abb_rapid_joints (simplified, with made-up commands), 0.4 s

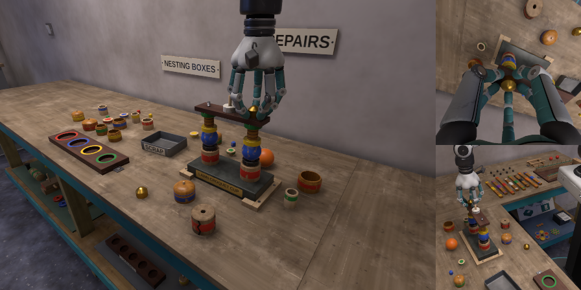R joints 6 32 97 0 51 -78, 617 -57 216, 0 -1 -100, 31 95 -1, 36, tips 0 -26 146, 24 -8 147, 15 21 146, -15 21 146, -25 -8 146. Torso joints 786. Base. Camera 232 -396 387, 57 69 -45, 77 -64 -1
MoveAbsJ [5.8,31.8,97.1,-0.4,51.1,-77.8], v10, fine, tool0;
g_MoveTo 35.8;
Set_thumb [0.0,-25.9,146.2];
Set_index [24.2,-7.9,146.5];
Set_middle [15.0,21.0,146.4];
Set_ring [-15.2,21.0,146.3];
Set_little [-24.7,-8.0,146.3];
Set_torso [786.2];
Set_base [0.0,0.0,0.0];

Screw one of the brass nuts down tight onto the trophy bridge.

MoveAbsJ [5.8,31.7,97.3,-0.5,50.8,-124.6], v10, fine, tool0;
g_MoveTo 35.9;
Set_thumb [0.0,-26.0,146.1];
Set_index [24.0,-7.7,146.5];
Set_middle [15.1,21.1,146.4];
Set_ring [-15.4,21.1,146.2];
Set_little [-24.9,-7.6,146.3];
Set_base [-0.1,0.0,0.0];
